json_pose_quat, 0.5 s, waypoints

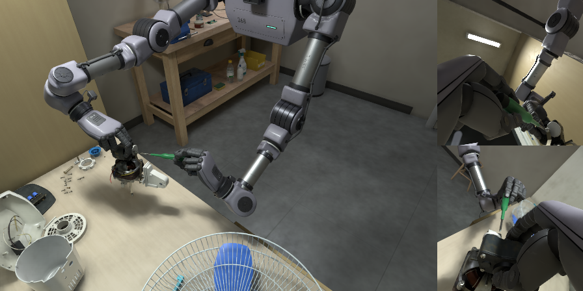R 630 -72 253, -5 19 -98, -32 93 20, 37, tips 15 16 124, 22 66 126, 5 69 126, -12 43 55, -28 40 51. L 540 74 243, 47 -88 4, 15 4 -99, 4, tips 15 -35 124, 21 -59 126, 5 -49 122, -12 -43 56, -28 -41 50. Base. Camera 889 581 797, -54 -53 -65, -67 74 -4
{"right": {"position": [0.630, -0.072, 0.253], "rotation": [0.008, 0.163, -0.982, -0.099], "gripper": 0.037, "thumb": [0.015, 0.016, 0.124], "index": [0.022, 0.066, 0.126], "middle": [0.005, 0.069, 0.126], "ring": [-0.012, 0.043, 0.055], "little": [-0.028, 0.040, 0.051]}, "left": {"position": [0.540, 0.074, 0.243], "rotation": [0.228, -0.118, 0.683, -0.683], "gripper": 0.004, "thumb": [0.015, -0.035, 0.124], "index": [0.021, -0.059, 0.126], "middle": [0.005, -0.049, 0.122], "ring": [-0.012, -0.043, 0.056], "little": [-0.028, -0.041, 0.050]}, "base": [0.000, 0.000, 0.000]}

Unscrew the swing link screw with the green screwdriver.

{"right": {"position": [0.631, -0.072, 0.256], "rotation": [0.008, 0.163, -0.982, -0.100], "gripper": 0.022, "thumb": [0.018, 0.049, 0.115], "index": [0.022, 0.052, 0.121], "middle": [0.004, 0.053, 0.119], "ring": [-0.012, 0.042, 0.056], "little": [-0.027, 0.040, 0.051]}, "left": {"position": [0.539, 0.074, 0.246], "rotation": [0.508, 0.244, 0.652, -0.507], "gripper": 0.000, "thumb": [0.018, -0.059, 0.114], "index": [0.019, -0.035, 0.115], "middle": [0.005, -0.049, 0.123], "ring": [-0.012, -0.042, 0.056], "little": [-0.028, -0.040, 0.050]}}
